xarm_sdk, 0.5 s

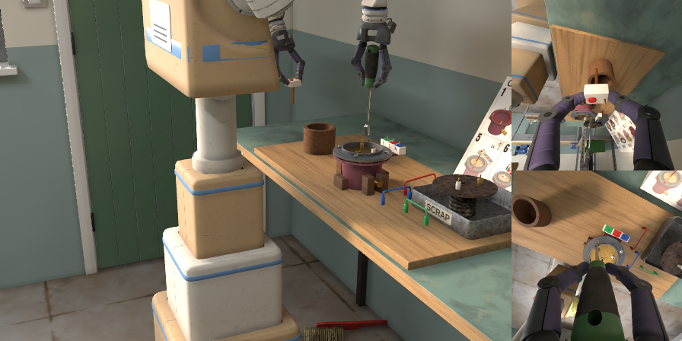R 379 -84 274, 0 4 -100, 37 -93 -4, 20, tips 0 -18 145, 0 19 146. L 331 271 218, 13 -47 -88, 97 26 0, 31, tips 0 24 146, 0 -23 146. Base. Camera -442 -1405 591, 34 88 -34, 93 -37 -1
right.set_servo_cartesian([379.1, -83.7, 273.8, -177.8, -1.0, 21.6])
right.set_gripper_position(135)
right.move_thumb(0.0, -17.9, 145.3)
right.move_index(0.0, 18.7, 146.1)
left.set_servo_cartesian([331.1, 271.5, 217.7, 180.0, 28.9, 105.0])
left.set_gripper_position(206)
left.move_thumb(0.0, 24.0, 145.6)
left.move_index(0.0, -23.2, 146.4)
base.move(0.0, 0.0, 0.0)

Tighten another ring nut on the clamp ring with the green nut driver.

right.set_servo_cartesian([393.7, -106.9, 260.8, -169.3, -5.6, 38.2])
right.set_gripper_position(36)
right.move_thumb(0.0, 7.2, 132.6)
right.move_index(0.0, -16.7, 127.3)
left.set_servo_cartesian([331.5, 270.3, 218.0, 179.9, 28.7, 105.0])
left.set_gripper_position(106)
left.move_thumb(0.0, 12.2, 141.8)
left.move_index(0.0, -7.1, 140.8)
base.move(0.0, 0.1, 0.0)
